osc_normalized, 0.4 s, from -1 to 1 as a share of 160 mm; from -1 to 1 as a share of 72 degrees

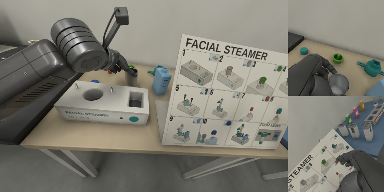R 292 -372 273, 85 22 -49, 17 -97 -15, 96, tips 15 -12 123, 21 106 124, 4 106 125, -13 107 122, -28 104 102. L 676 -122 99, 14 -72 -67, -98 -19 0, 33, tips 15 -13 124, 14 -77 125, 6 -45 63, -10 -42 56, -22 -41 51. Base. Head -20 16. Camera 321 -34 295, 67 -33 -67, -30 -94 16

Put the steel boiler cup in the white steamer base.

[-0.004, 0.002, 0.002, 0.000, 0.000, 0.000, -1.00, 0.000, 0.000, 0.000, 0.000, 0.000, 0.000, 0.000, 0.000, 0.000, 0.000, 0.000, 0.000, 0.000, 0.000, 0.000, -0.221, 0.330, 0.388, 0.000, 0.000, 0.000, 0.64, 0.000, 0.000, 0.000, 0.000, 0.000, 0.000, 0.000, 0.000, 0.000, 0.003, -0.015, -0.010, 0.000, 0.000, 0.000, 0.000, 0.000, 0.000, 0.000, 0.000]
